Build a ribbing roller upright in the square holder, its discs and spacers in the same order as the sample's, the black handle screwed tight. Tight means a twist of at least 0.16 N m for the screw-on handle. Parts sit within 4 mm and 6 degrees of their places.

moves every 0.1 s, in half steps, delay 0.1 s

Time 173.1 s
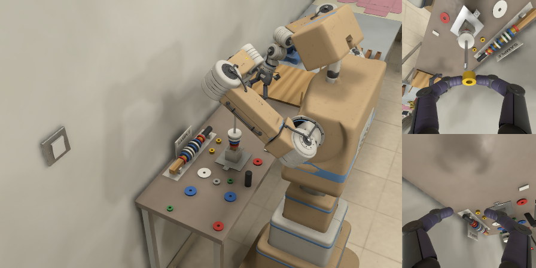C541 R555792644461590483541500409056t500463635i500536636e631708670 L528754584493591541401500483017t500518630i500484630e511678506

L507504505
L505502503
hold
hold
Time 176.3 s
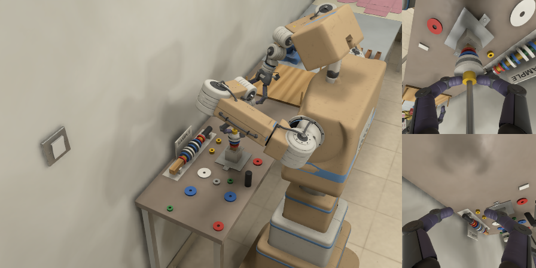C541 R554791643461590483541500409056t500463635i500536636e630707670 L529789584493591542401500483022t500521630i500482630e505700517

L494496419497502500500t500514503i500484503e476486450
L474502410490504498500t500509502
L442514410483506499500i500496501
L416524416479508497500
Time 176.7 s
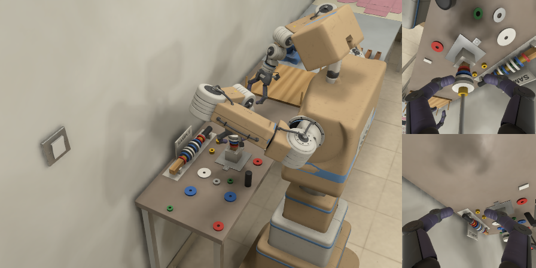C541 R554791643461590483541500409056t500463635i500536636e630707670 L526790567494592538401500485052t500535633i500466633e501697507

L406526422476510497500
L403526422475510498500e484508440
L404526424475510498500e491504458
L400528422475510498500e493504467
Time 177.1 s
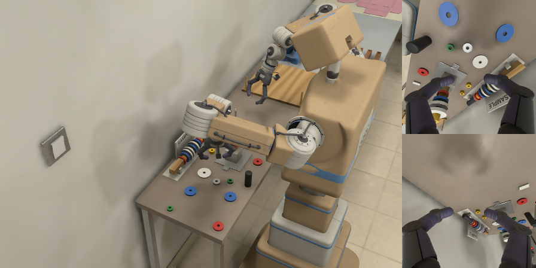C541 R554791643461590483541500409056t500463635i500536636e631708670 L506796551498597522400500492052t500535633i500466633e495700491

L400528422476510499500e495510481
L407526427477508501500e493524488
L423520437480506501500e492530494
L446514454486506502500e494530502
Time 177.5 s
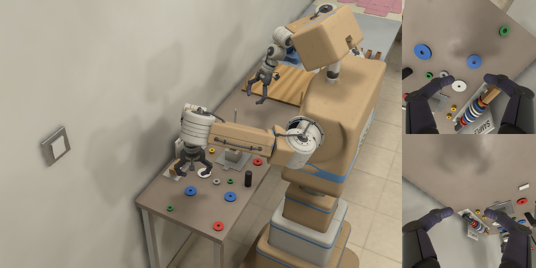C541 R554791643461590483541500409056t500463635i500536636e631708670 L485802534501600505400501499052t500535633i500466633e493703485

L471506475491504502500e497518505
hold
L502498499
hold
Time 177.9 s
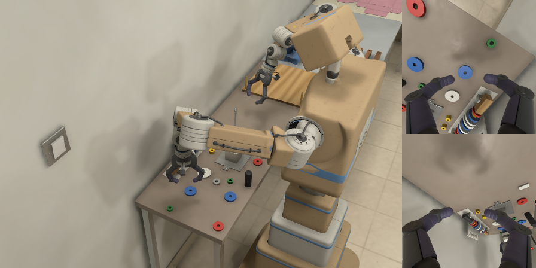C541 R554791643461590483541500409056t500463635i500536636e631707670 L479804530501600500400501501052t500535633i500466633e492706484

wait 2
L502498499
hold
L502500499
hold
L502498499
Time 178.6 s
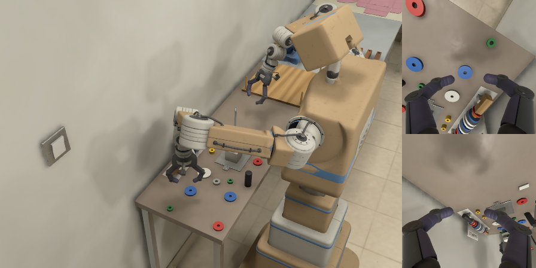C541 R554791643461590483541500409056t500463635i500536636e631707670 L479804530500600500400500501052t500535633i500466633e492706484

hold
B501496500
B502486501
B504476502
B504474503
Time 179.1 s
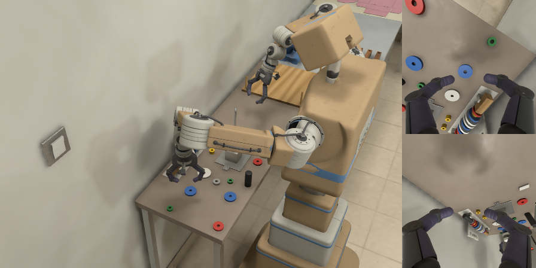C541 R555791645461591483541500409056t500463635i500536636e631707672 L480804532500600501400500501052t500535633i500466633e493706487

B502484502
hold
hold
hold
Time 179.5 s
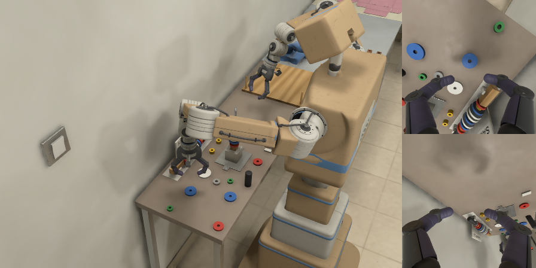C541 R558792653461590482541500409056t500463635i500536636e633707679 L483804539500600500400500501052t500535633i500466633e496706492

hold
hold
hold
hold
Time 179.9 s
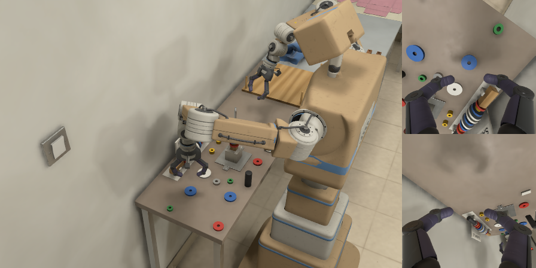C541 R557791652461590482542500409056t500463635i500536636e633707679 L483804538500600500400500501052t500535633i500466633e496706493

hold
L500526497
L500552497
L502554496
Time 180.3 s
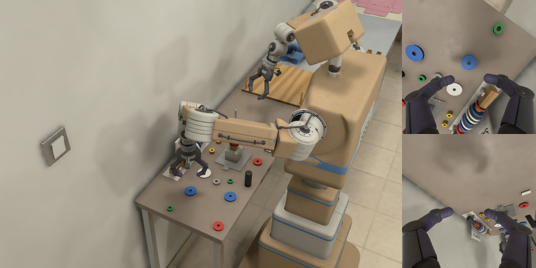C541 R557791652461590482542500409056t500463635i500536636e633707679 L483806538500600500400500501052t500535633i500466633e496708493

L502540499
L502526499
L502516499
L502508496
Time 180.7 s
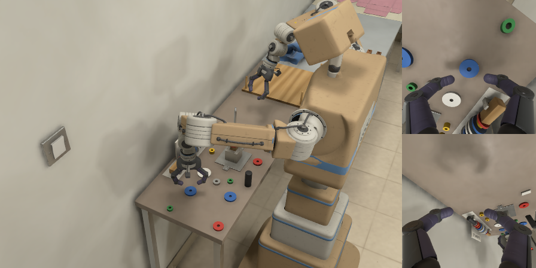C541 R557791652461591482542500409056t500463635i500536636e633707679 L483816538500600500400500501052t500535633i500466633e496714495

L500504497
L502500499
hold
hold
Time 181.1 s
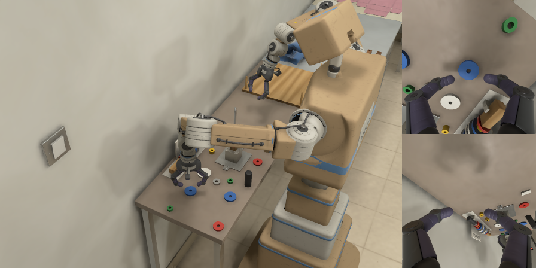C541 R557791652461590482542500409056t500463635i500536636e633707679 L483818538500600500400500501052t500535633i500466633e496716495

hold
L502518499
L503538500
L503544500
L502534499
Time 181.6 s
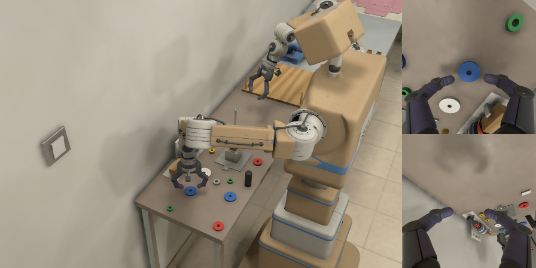C541 R557791652461590482542500409056t500463635i500536636e633707679 L483822538501600500400501501052t500535633i500466633e496718496

L502520499
hold
hold
hold
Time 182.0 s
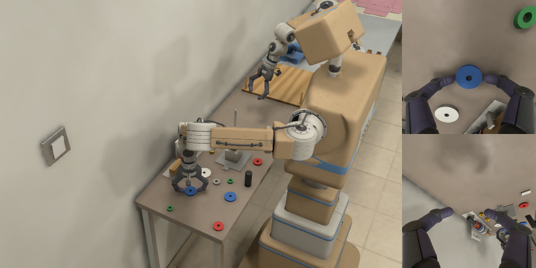C541 R557791652461590482542500409056t500463635i500536636e633707679 L483826539500600500400500501051t500534632i500466633e496722498

L502506496t500495498i500505498
hold
L503506495i500505499
Li500505500
hold
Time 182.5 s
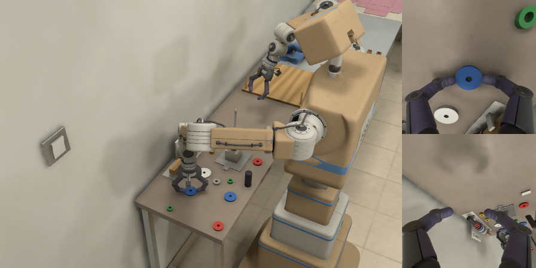C541 R557791652461590482542500409056t500463635i500536636e633707679 L483827538500600500400500501043t500530630i500470630e496722498

Lt500494500i500502500
Lt500492499i500504499
hold
L502494496
L505484496e499500496
L504458499e496486493
L508434506
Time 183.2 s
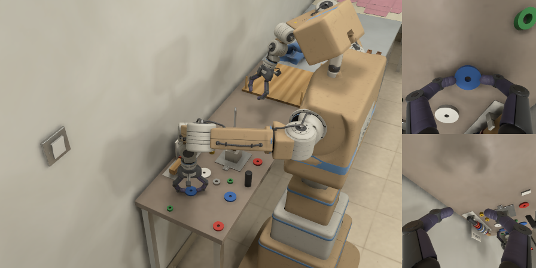C541 R557791652461590482542500409056t500463635i500536636e633707679 L483826538500600500400500501040t500527630i500470631e496722497

L522414520500498500500
L537400535500494500500
L547396544500492500500e510436525
L552394550499492498500e518430540
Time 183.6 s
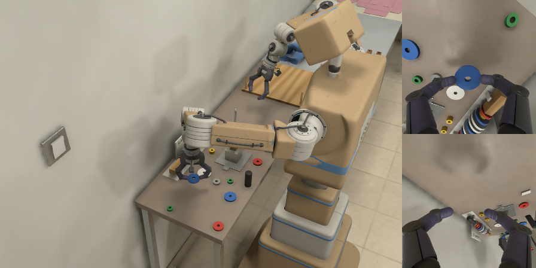C541 R557791652461590482542500409056t500463635i500536636e633707679 L487809542500600501400500499040t500527630i500470631e496712495

L555394550499494498500
L555394550499492498500e529430544
L556394552499492498500e540420548
L555394553499492498500e548418548
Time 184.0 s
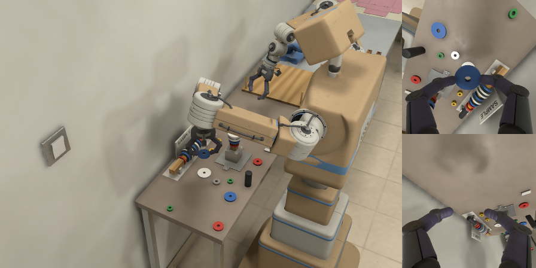C541 R557791652461590482542500409056t500463635i500536636e633707679 L498787553499600501400499493040t500526630i500470631e500697502

L555396550499492498500e557420546
L555396550500492497500e559430542
L555398550500494497500e566436542
L556404555500494497500e572442546
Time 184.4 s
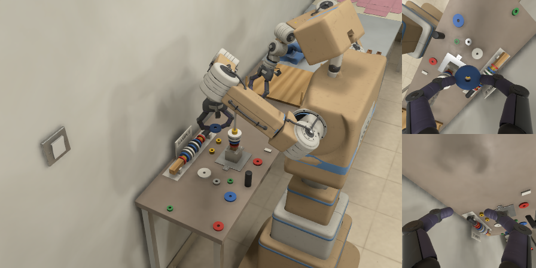C541 R557791652461590482542500409056t500463635i500536636e633707679 L510765565499600500401499487040t500526630i500470631e511680511

L564440561500494500500
L569476565
L555502550
L535512533
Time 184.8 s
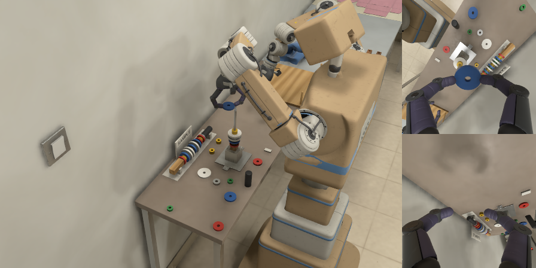C541 R557791652461590482542500409056t500463635i500536636e633707679 L523752578499600500401499484040t500526630i500470631e525672523

L523512518
L515508508
L509502505
L505500503
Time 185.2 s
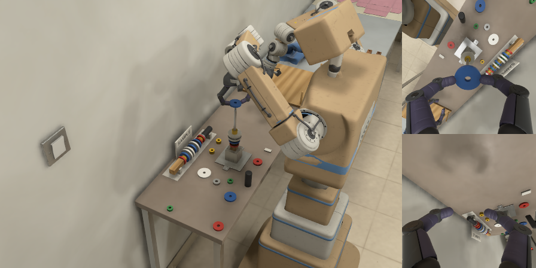C541 R557791652461591482542500409056t500463635i500536636e633707679 L528754584500600500401500484040t500526630i500470631e528674528

hold
hold
hold
hold
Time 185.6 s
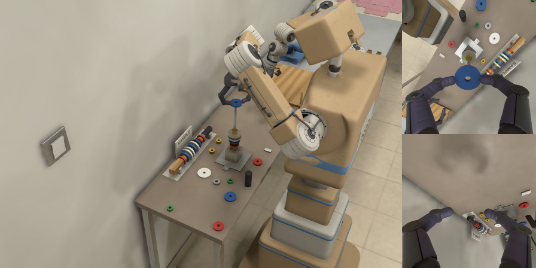C541 R557791652461590482542500409056t500463635i500536636e633707679 L529755585500600500401500484040t500526630i500470631e528675529

L502498496
L501498494
L501498494
hold
hold
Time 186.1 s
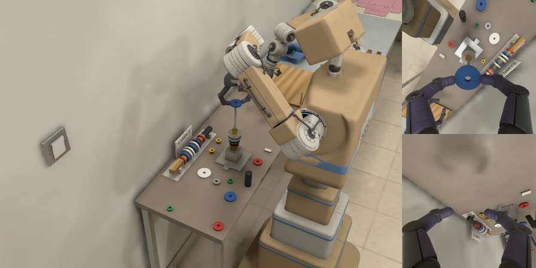C541 R557791652461590482542500409056t500463635i500536636e633707679 L529755584500600500401500484040t500526630i500470631e528675528

L501512494t500495498i500509497
L501526494
L501536494
L499538496503500500500i500509497
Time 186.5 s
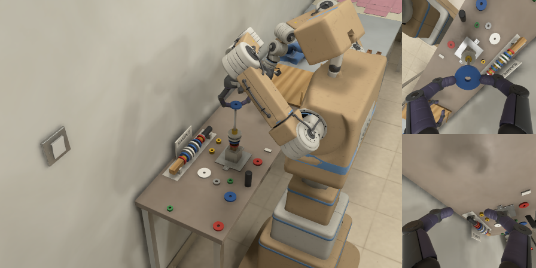C541 R557791652461590482542500409056t500463635i500536636e633707679 L529758584500600500401500484040t500526630i500470630e527676529

L501540494513500503500
L501538494527500504500
L501540494540500508500
L501542494546500508500
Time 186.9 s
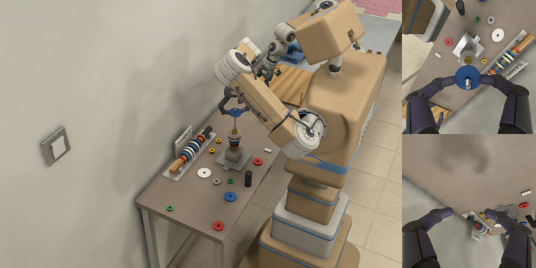C541 R557791652461590482542500409056t500463635i500536636e633707679 L529767584498600509401500484040t500526630i500470630e519681525

L503552495544500505500e449540454
L505558496532500504500e461548475
L503560497518500503500e473550496
L500556497
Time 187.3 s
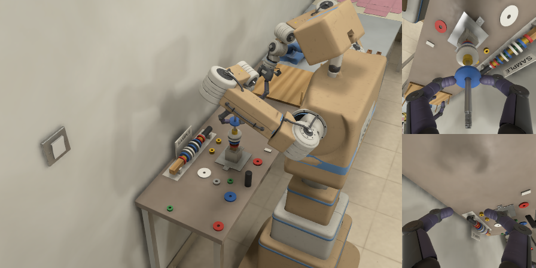C541 R557791652461590482542500409056t500463635i500536636e633708679 L529778584494592538401500484040t500526630i500470630e508690516

L500534497
L501510494
hold
L500498497
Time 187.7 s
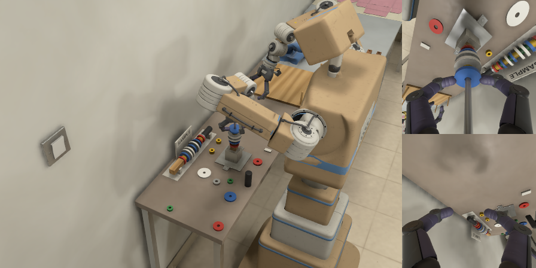C541 R557791652461590482541500409056t500463635i500536636e633708679 L529786584493591540401500483039t500526630i500470630e506696517

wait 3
Lt500496499i500507498
L502496496t500499500i500502500
L502494496t500501500i500499500
L502494490t500503500i500497502
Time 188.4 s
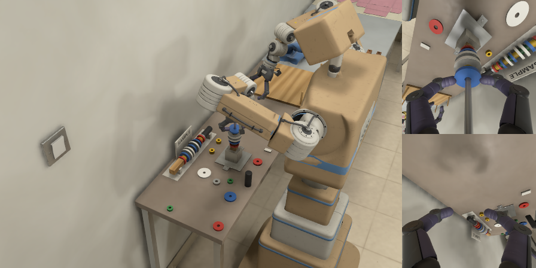C541 R557791652461590482542500409056t500463635i500536636e633708679 L529786584493591540401500484040t500527630i500470630e506696517

L507492465t500503500i500497502
L510494437500498500500t500504501i500499501
L506512414492484496500t500503500i500500499
L500536409481468493500
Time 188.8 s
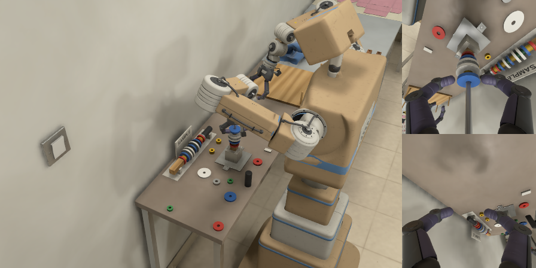C541 R557791652461590482542500409056t500463635i500536636e633708679 L530785578493591540401500483046t500530631i500467632e505694513

L486562415470448489500t500501500e500520518
L477584425463436484500t500501500e499540530
L472592435462432479500
L473594436468436477500
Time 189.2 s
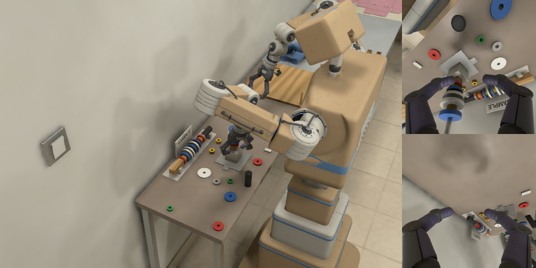C541 R557791652461590482542500409056t500463635i500536636e633707679 L527797560490598519413501451048t500532631i500468631e504698514

L483576457480458485500
L493554480491482492500
L501534492497492497500
L501520494500496500500
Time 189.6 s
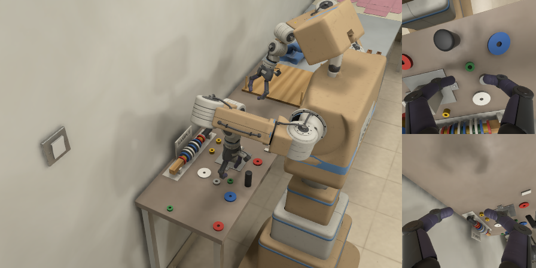C541 R557791652461590482542500409056t500463635i500536636e633707679 L523815551500600501434500425048t500533631i500468631e501712514

L499512496500498500500
L500506497
hold
hold
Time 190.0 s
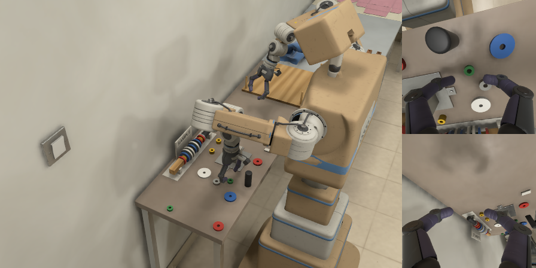C541 R557791652461590482542500409056t500463635i500536636e633707679 L523818550500600500435500424048t500533631i500468631e500715514

hold
L500498497
L500502497t500496499i500505499
L500518497
L499534498i500505500
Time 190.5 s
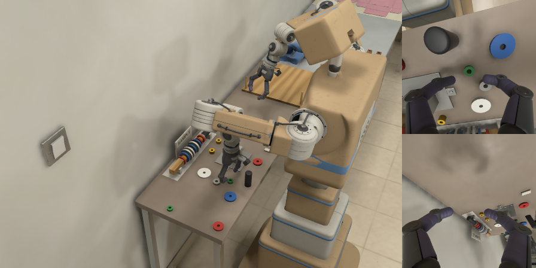C541 R557791652461590482542500409056t500463635i500536636e633707679 L523819550500600500435500424044t500531630i500470631e500715514

L502540499t500494500i500505500
L502534499t500498500i500501500e506522513
L500520497t500497500i500503499e504512507
Lt500498500i500502500
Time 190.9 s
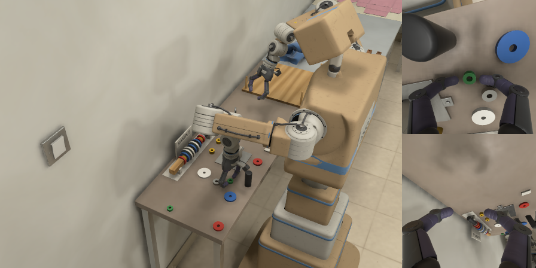C541 R557791652461590482542500409056t500463635i500536636e633707679 L523827551500600500435500424035t500526630i500474630e501721516

Lt500500499i500503500
Lt500498499i500505499
Lt500496499i500509498
Lt500494499i500509497
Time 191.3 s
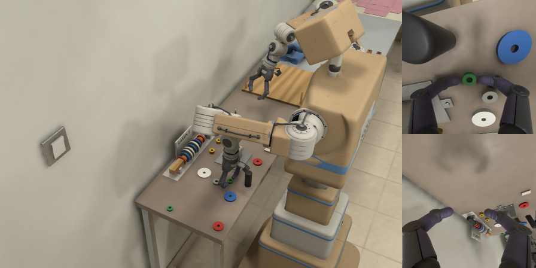C541 R557791652461590482542500409056t500463635i500536636e633707679 L523827550500600500435500424030t500524629i500478629e501721516

L502496496t500494499i500508497
Lt500495499i500506498
L502496499t500495499i500505499
Lt500495499i500506499
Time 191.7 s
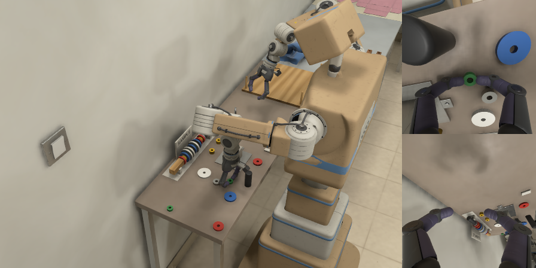C541 R557791652461590482542500409056t500463635i500536636e633707679 L523827550500600500435500424018t500519628i500485627e501721516

Lt500495498i500507498
Lt500494498i500509497
L500496497
L500492497
